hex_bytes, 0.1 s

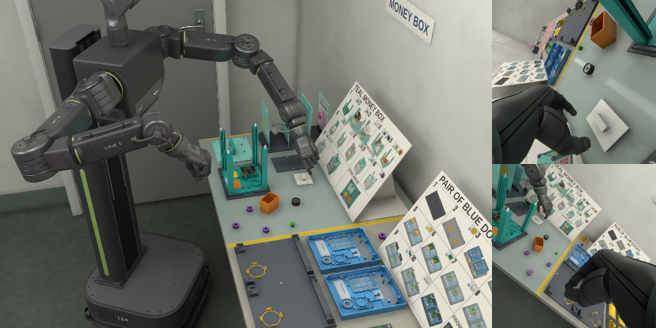R -138 835 1126, 0 100 0, 98 0 20, 0, tips 11 34 104, 16 42 105, 5 37 57, -8 35 50, -18 34 46. L 192 1042 1448, 30 95 4, -15 0 99, 24, tips 13 -14 104, 13 -65 105, 5 -37 63, -8 -34 56, -17 -33 50. Base. Camera 1092, -1 58 82, 100 2 0

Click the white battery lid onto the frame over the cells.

800800800800800800FFF80080080080080080080080080080080080080080080085481A836800800800B2A800800800800800800800800800800800800800800800800800800
